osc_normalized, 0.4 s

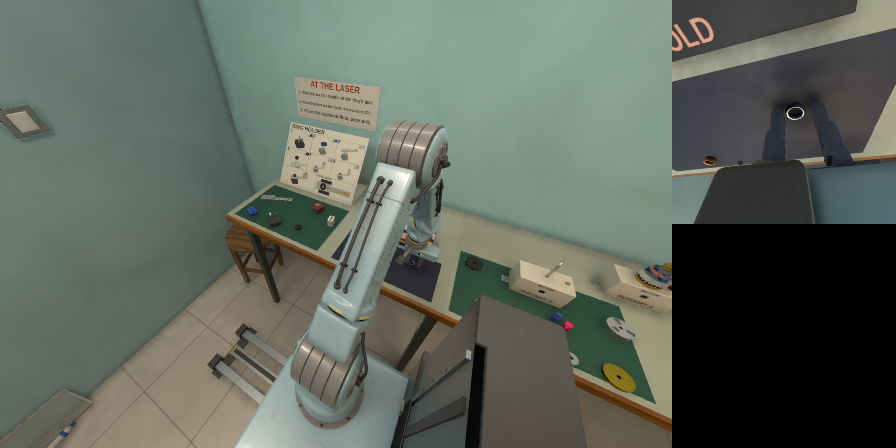R -6 -445 17, 0 1 -100, -100 1 0, 28. Base. Camera -20 112 648, 36 -64 -68, -87 -49 0

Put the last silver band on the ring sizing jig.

[-0.003, 0.001, -0.010, 0.000, 0.000, 0.000, 0.22, 0.000, 0.000, 0.000]
